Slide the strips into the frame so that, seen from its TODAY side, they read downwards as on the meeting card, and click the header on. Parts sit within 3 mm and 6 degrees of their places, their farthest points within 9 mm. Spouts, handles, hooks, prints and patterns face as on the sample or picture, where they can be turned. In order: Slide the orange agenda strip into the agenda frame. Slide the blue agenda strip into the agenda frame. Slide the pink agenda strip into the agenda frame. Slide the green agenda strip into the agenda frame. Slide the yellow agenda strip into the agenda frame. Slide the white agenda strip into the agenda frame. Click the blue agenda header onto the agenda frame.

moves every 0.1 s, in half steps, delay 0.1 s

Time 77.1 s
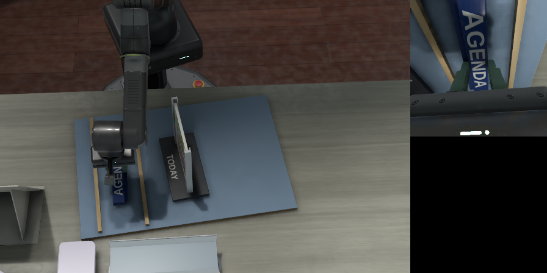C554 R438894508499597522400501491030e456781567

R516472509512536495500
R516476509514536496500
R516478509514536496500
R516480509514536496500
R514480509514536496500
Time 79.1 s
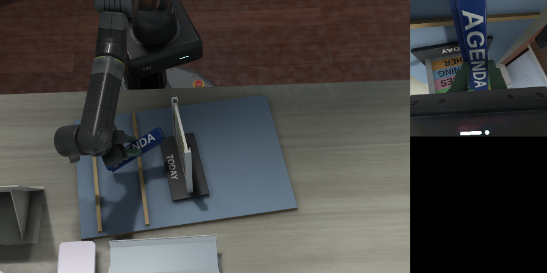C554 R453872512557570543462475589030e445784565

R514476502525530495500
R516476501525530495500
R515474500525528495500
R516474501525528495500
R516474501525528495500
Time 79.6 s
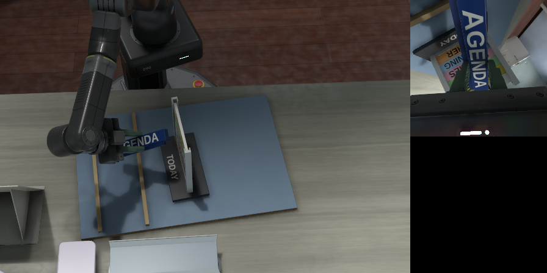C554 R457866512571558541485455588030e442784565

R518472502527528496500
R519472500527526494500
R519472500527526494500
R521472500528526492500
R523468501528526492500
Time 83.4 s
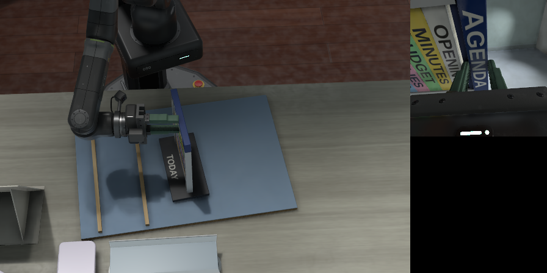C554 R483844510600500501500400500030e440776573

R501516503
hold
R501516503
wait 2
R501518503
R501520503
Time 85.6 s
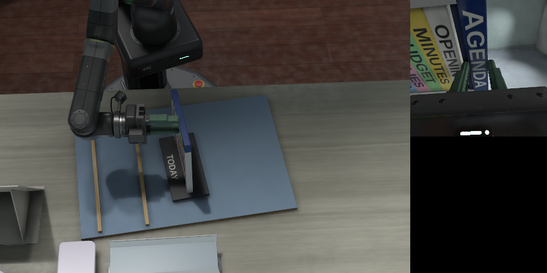C554 R483845510600500501500400501030e440776573

R469498498
R465496497500500500540
R461486498500500500540
R456476500500500500540
R447466502500500500539
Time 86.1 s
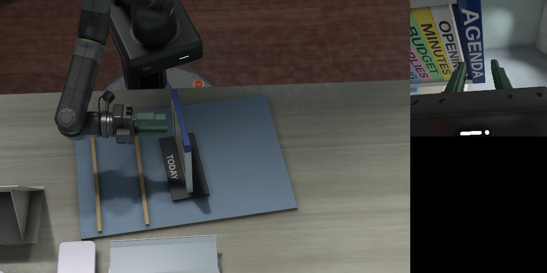C554 R473843509600500500500400500052e436777573

R445464501
R447466502
R454470500
R472482502
hold
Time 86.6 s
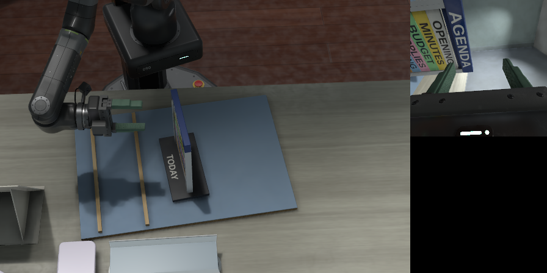C554 R459834509600500500500400500080e430775577

R501498503
hold
hold
hold
hold
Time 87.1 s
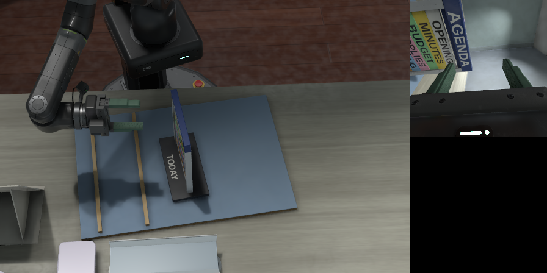C554 R459834509600500501500400500080e430775577

hold
hold
hold
hold
hold
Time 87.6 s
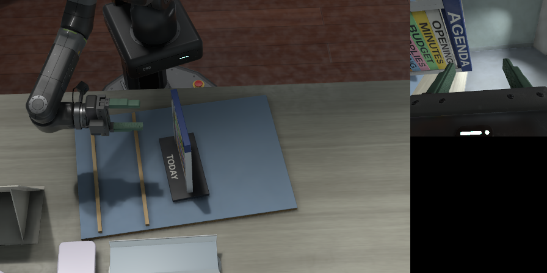C554 R459834509600500501500400500080e430775577

done
